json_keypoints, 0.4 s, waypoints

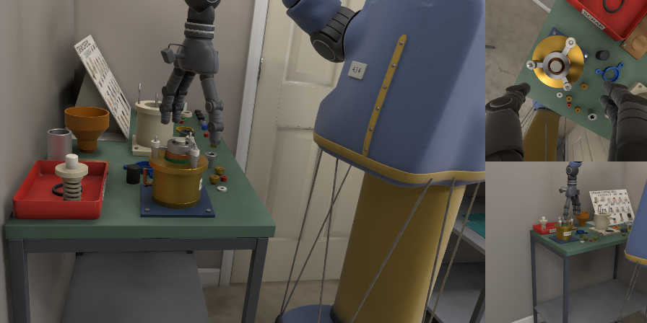R 629 -47 169, -1 0 -100, 20 -98 0, 134, tips 0 -79 180, 15 77 181, -15 77 181. Camera 1015 742 400, -53 -78 -33, -85 52 13
{"arm": {"points": [629.9, -47.0, 289.0, 613.4, 28.5, 169.2, 644.7, -122.1, 168.8], "thumb": [0.0, -79.1, 180.2], "index": [15.2, 77.2, 180.9], "middle": [-15.2, 77.2, 181.0]}}

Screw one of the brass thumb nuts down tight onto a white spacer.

{"arm": {"points": [630.0, -46.9, 288.9, 611.6, 37.6, 169.1, 646.7, -131.1, 168.7], "thumb": [0.0, -92.1, 176.2], "index": [15.2, 90.2, 177.9], "middle": [-15.2, 90.2, 178.0]}}
